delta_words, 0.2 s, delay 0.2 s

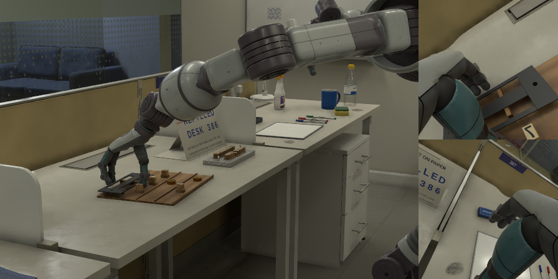R 331 268 2579, 0 100 0, -81 0 59, 119, tips 21 -14 152, 30 130 154, 6 130 155. L -248 526 1944, -1 100 0, 94 1 -35, 86, tips 22 -5 153, 30 -111 155, 6 -111 154. Base. Camera 555, 0 20 98, 100 0 0

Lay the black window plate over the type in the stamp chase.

R right 0i500500500 L right 0 close 27t500487500i500509500m500507500 B500500500
